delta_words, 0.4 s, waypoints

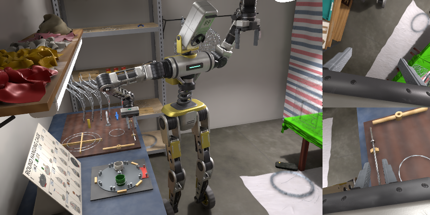R -220 740 1500, 15 70 -69, -98 0 -21, 28. L 418 260 1395, 0 100 0, 89 0 46, 110. Base. Camera 791, -2 38 92, 100 6 0

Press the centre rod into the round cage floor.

R right 7 down 21 near 22 tipaway 0 L right 0 B500500500
